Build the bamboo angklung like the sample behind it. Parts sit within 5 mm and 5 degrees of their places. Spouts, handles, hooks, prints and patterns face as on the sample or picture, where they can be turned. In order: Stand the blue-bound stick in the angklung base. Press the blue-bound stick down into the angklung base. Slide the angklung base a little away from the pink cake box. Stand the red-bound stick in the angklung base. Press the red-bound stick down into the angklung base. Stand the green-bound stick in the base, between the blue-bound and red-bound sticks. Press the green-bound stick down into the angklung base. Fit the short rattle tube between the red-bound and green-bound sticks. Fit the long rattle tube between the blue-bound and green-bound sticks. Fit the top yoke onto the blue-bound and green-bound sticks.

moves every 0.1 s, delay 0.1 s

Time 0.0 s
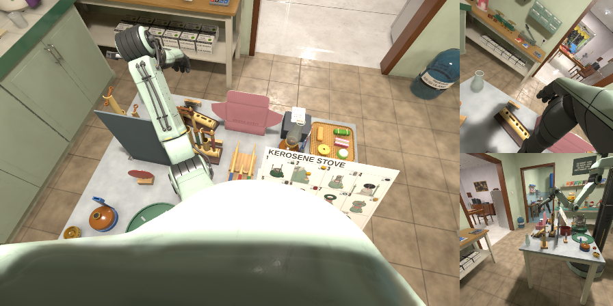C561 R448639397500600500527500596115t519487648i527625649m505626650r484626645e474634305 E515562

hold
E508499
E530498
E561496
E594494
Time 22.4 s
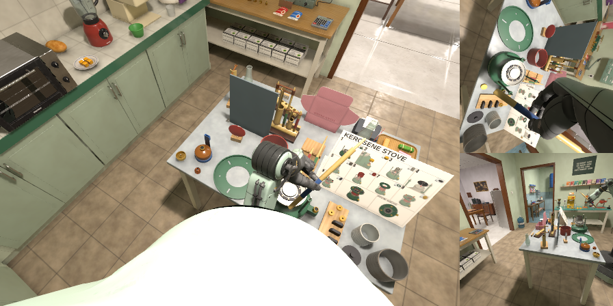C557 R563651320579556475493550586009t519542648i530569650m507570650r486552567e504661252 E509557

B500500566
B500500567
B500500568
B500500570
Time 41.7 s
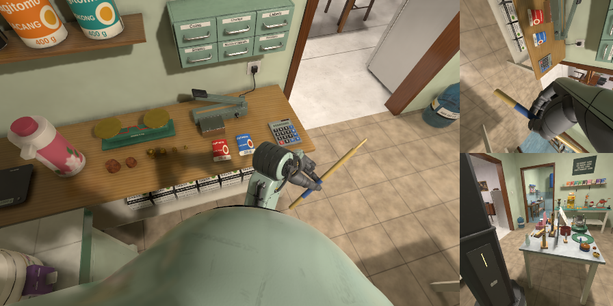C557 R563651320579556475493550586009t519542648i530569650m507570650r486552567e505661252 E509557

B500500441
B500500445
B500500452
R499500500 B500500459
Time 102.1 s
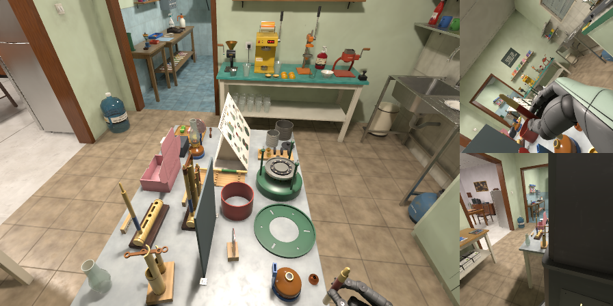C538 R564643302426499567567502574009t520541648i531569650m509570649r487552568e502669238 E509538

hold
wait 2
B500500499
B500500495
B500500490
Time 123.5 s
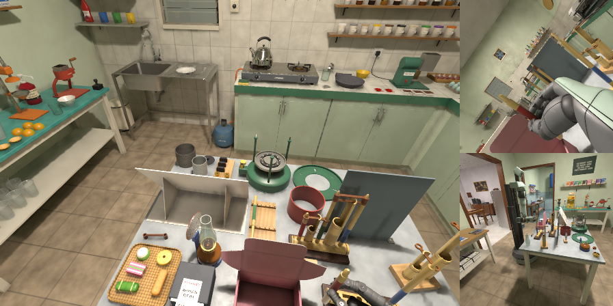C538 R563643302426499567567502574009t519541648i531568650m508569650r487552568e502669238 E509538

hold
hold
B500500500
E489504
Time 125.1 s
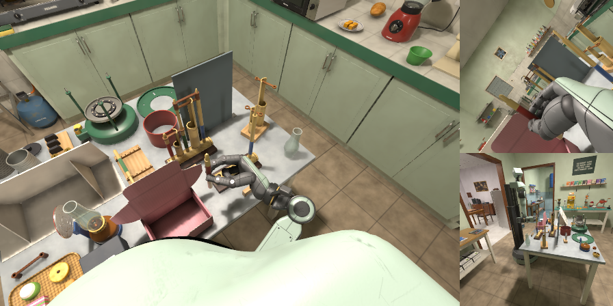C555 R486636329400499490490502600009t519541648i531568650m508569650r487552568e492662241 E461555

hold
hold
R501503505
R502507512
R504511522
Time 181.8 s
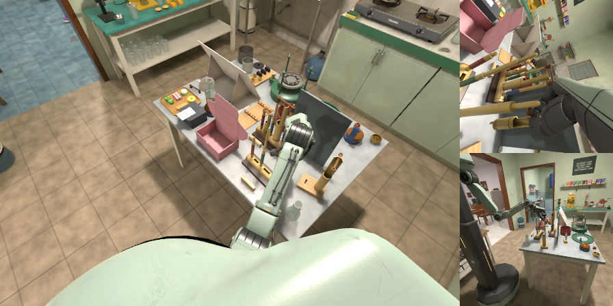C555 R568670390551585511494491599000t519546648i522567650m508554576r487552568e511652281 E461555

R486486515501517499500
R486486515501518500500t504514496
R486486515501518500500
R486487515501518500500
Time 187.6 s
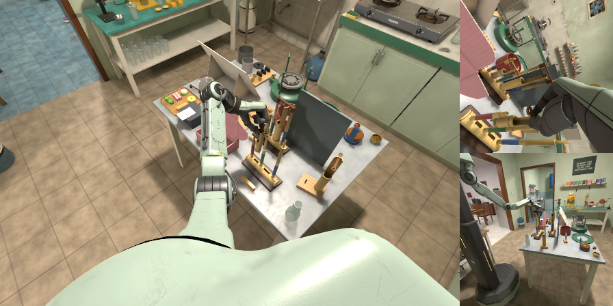C555 R530672398540585466578488562000t520546648i522567650m508554576r487552568e489634310 E461555

R500523500
R500523499
R500521499500500499500
R500519499
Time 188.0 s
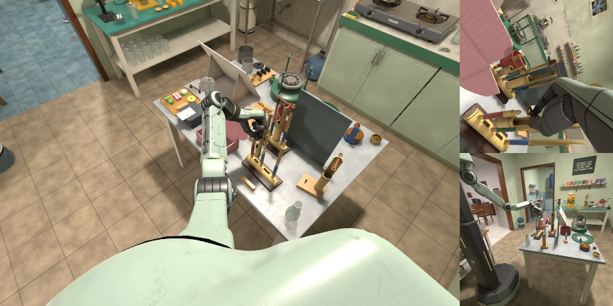C555 R530682398540585466578488562000t520546648i522567650m508554576r487552568e489634310 E461555

R499514500
R499509500
R500504500
hold
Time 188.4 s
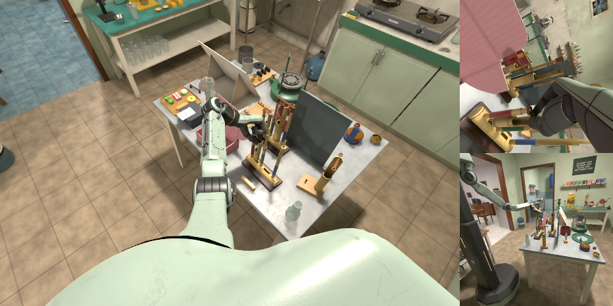C555 R530687398541585466577488562000t520546648i522567650m508554576r487552568e489634310 E461555

R500500500
hold
R500500500
hold
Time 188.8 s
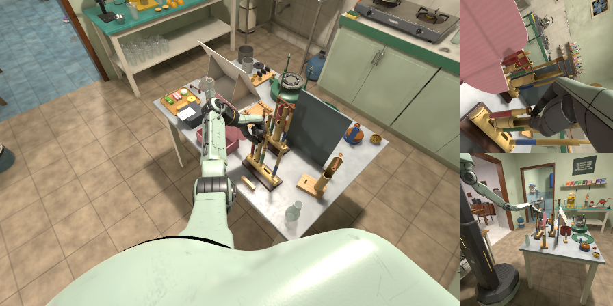C555 R530687398541585466577488562000t520546648i522567650m508554576r487552568e489634310 E461555

hold
R500500500499500500500
R500501500498500500500
R500503501
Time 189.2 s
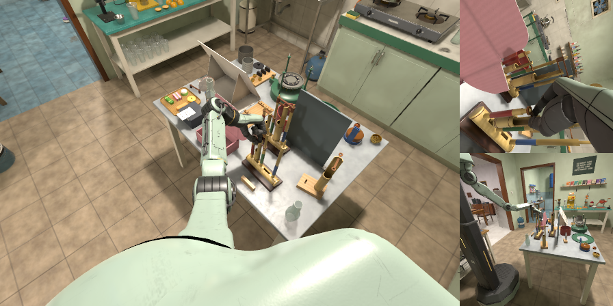C555 R530687398541584465577489562000t520546648i522567650m508554576r487552568e489634311 E461555

R500504501499500500500t502514495i502485494
R500505500
R500506500
R500505500
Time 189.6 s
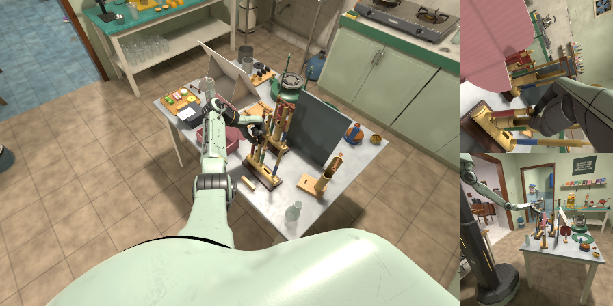C555 R530689398541584464577489562000t520545648i522567650m508554576r487552568e489633312 E461555

hold
hold
hold
hold
hold
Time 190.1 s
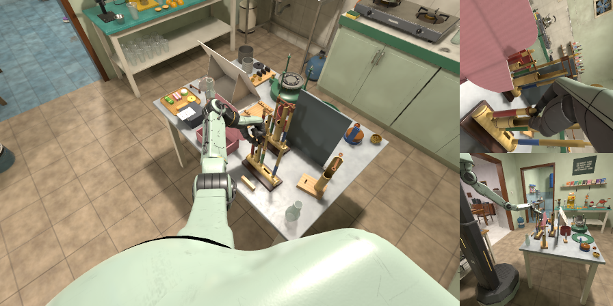C555 R530690398541584464577489562000t520545648i522567650m508554576r487552568e489633312 E461555

hold
R500502499501501501500
R500504499501502501500t502511496i502489496
R500504500501501501500t501504499i501496499
Rt500499500i499500500
Ri499501500
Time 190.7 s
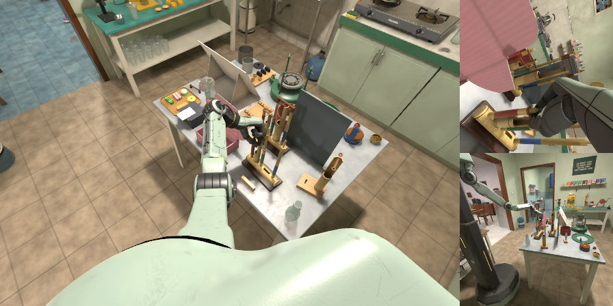C555 R530691399539585465579489561000t520545648i522567650m508554576r487552568e489632312 E461555

R500501499t501499500
Ri500501500
Rt500497500i500503500
Rt500495500i500505500
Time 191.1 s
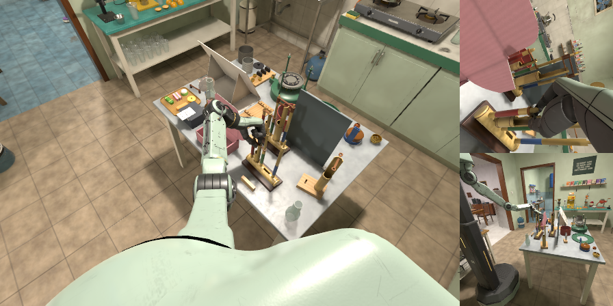C555 R530691398539585464578490561000t520543649i522569650m508554576r487552568e489633311 E461555

Rt500496500i500504500m500500501r500500501
Rt500498500m500501504r500498505
R500499501m500499508r500499506
R497494503m500499505r500499506
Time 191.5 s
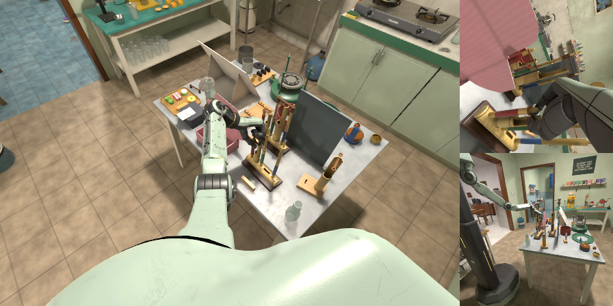C555 R530691398539585464578490561006t520539649i522574650m508554579r487551571e489633312 E461555

R495488504m500499507r500499506
R494480505i499500500m500499506r500498505
R494474505r500498504
R495476504
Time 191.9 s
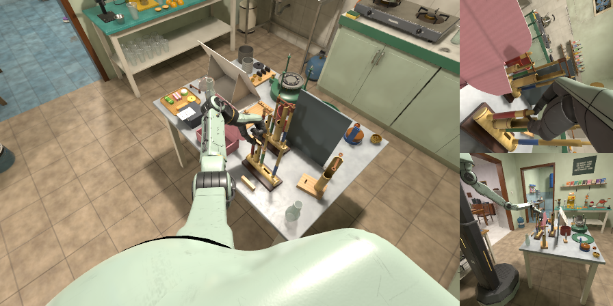C555 R528685400539585465578489561005t520539649i521574650m508552588r487549578e488631313 E461555

R498483502m500500501
R500492501
R500498500
hold
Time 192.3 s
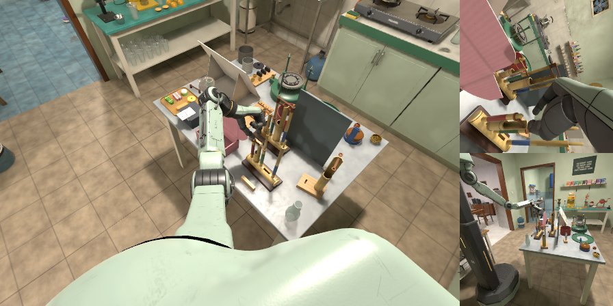C555 R527679401539585465578490561005t520539649i521574650m508552589r487548580e488630314 E461555

hold
Rt500498500i500503500m500500501
Rt499488503i500515503m499501514
Rt499470503i502528503m498512537
Rt500459500i505536500m496551554
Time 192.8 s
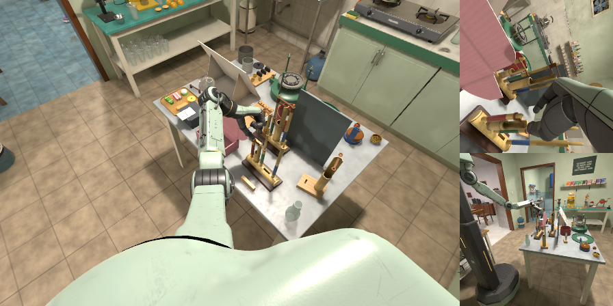C555 R527679401539585465578490561027t519525652i521590653m507553608r487548580e488630314 E461555

Rt501465497i506535496m500567543
Rt501477496i507522496m502548520
Rt500489497i505511497m503525501
Ri503503499m502512499
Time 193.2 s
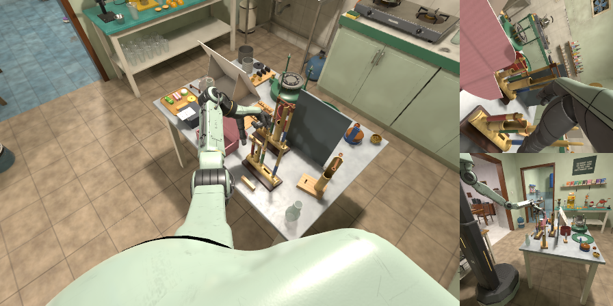C555 R527679401539585464578490561113t520489648i529624649m508617650r487548580e488630314 E461555

hold
hold
R500496499500498500500t500504501i500497501m500499500
R501490497500495501500t500509501i500493501m500495500
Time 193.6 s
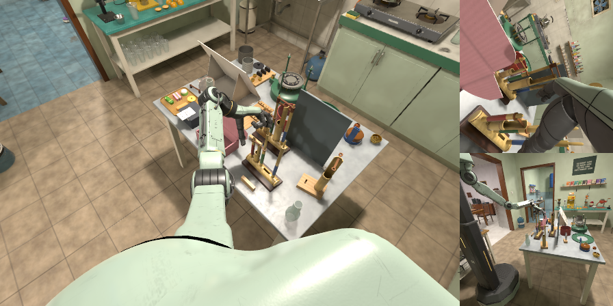C555 R527678401539585465578490562115t520488648i530625649m508625650r487548580e488631313 E461555

R501483495500491502500t500511501i500490501m500491500
R501478493499487503500t500511500i500489500m500490500
R501473492499484504500t500511500i500490500m500490500
R502470492500483504500t500511500i501490500m500490500
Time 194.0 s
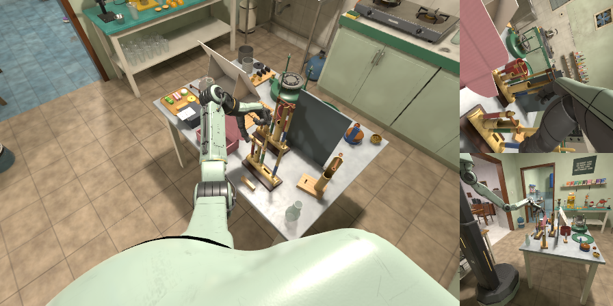C555 R527669399541587472565493576090t520503649i530610650m508614650r487548580e490638305 E461555

R502470492500483504500t500511500i501490500m500489500
R502471492499483504500t500511500i500490500m500489500
R502471492499483504500t500511500i500490500m500489500
R503470492499482504500t500510500i500489500m500489500
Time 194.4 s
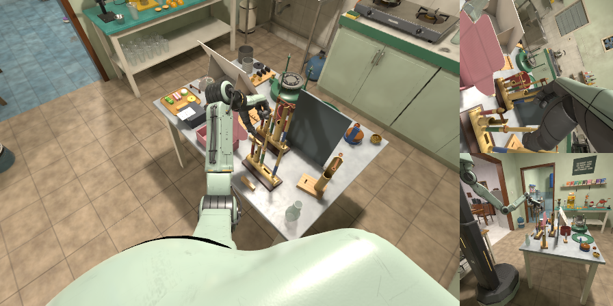C555 R528655396542589483543497590063t520517649i531597650m508599650r487548580e493643300 E461555

R505473491499482504500t500509500i500489500m500489500
R508476491499483504500t500508500i500489500m500490500
R512480490499483504500t500509500i500489500m500490500
R516483488499483505500t500509500i500490500m500490500
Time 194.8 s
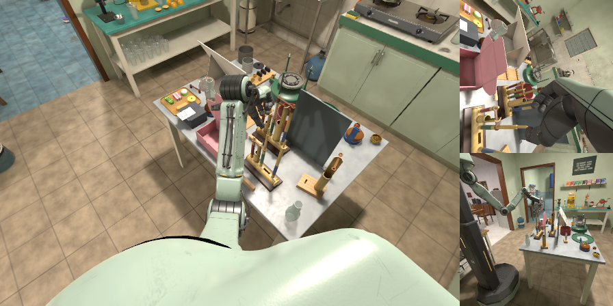C555 R531645392540591494516499599038t520528649i531583650m508586650r487548580e499644298 E461555

R520489487499483505500t500510500m500489500
R524493486499483504500t500503500i500495500m500495500
R528497484499483504500t500504500m500496500
R532501483499483505500t500502499i500497499
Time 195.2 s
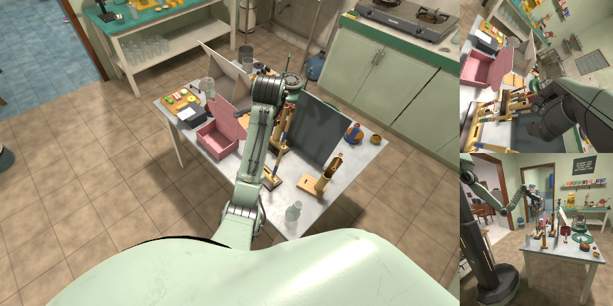C555 R541641386535594503489501599022t520535649i531575650m508577650r487548580e510644295 E461555

R536506481499483505500t500507498i499496499m500496499r500501498
R540510481499483505500t500499500i499500500m500499500r500501500
R542513480499482504500t500502500i500499500m500498500r500500499
R544514479500482504500t500506499i500497499m500497499r500500497
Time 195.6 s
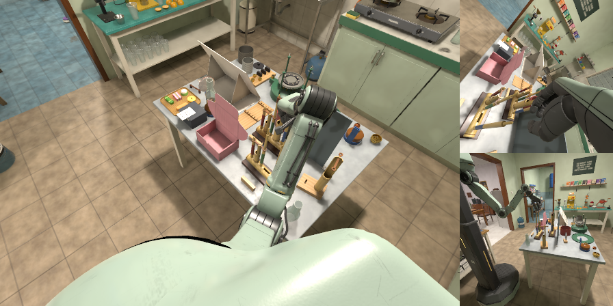C555 R558645378527596510463501593016t520538648i530573650m508574650r487549579e523644290 E461555

R545515479500483505500t500500501i501501500m500501500r500499501
R545515480499483505500
R544515480499483504500i500503501
R544514480499483504500t500498500
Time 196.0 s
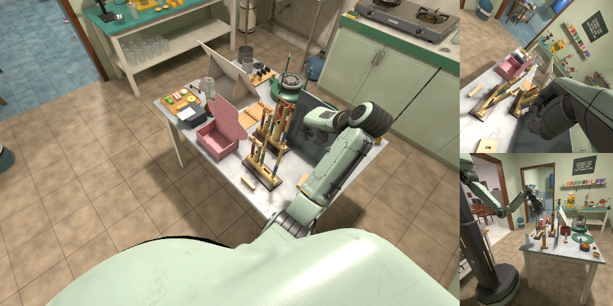C555 R577652369517597516439497580017t520539649i531574650m508574650r487548580e538639286 E461555

R542514481499484503500
R539513482500485503500
R534516485500486503500
R530520489499488502500
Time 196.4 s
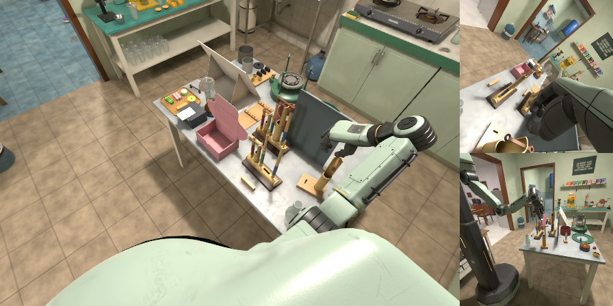C555 R594659362507598519422493563018t520537649i531575650m508575650r487548580e552629286 E461555

R521521494499492501500
R509519499
R502514501
hold
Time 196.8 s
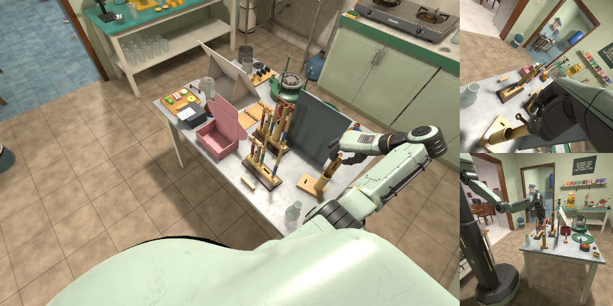C555 R600667360504598518418493557018t520537649i531574650m508575650r487548580e556624287 E461555

hold
hold
hold
hold
